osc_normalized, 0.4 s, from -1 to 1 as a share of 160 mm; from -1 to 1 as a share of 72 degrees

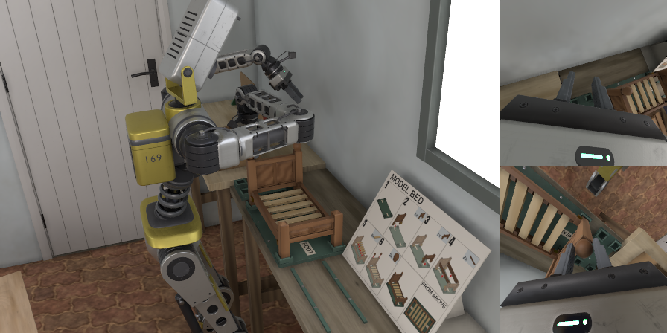R 265 142 201, -1 0 -100, -77 64 1, 34. L 500 295 316, 56 -32 -76, -50 -87 0, 33. Base. Camera -134 -1393 933, 22 87 -44, 96 -28 -6

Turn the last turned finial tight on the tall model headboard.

[0.000, 0.000, 0.000, 0.000, 0.000, 0.264, 0.39, 0.000, 0.000, 0.000, 0.000, 0.000, 0.000, 0.40, 0.000, 0.000, 0.000]
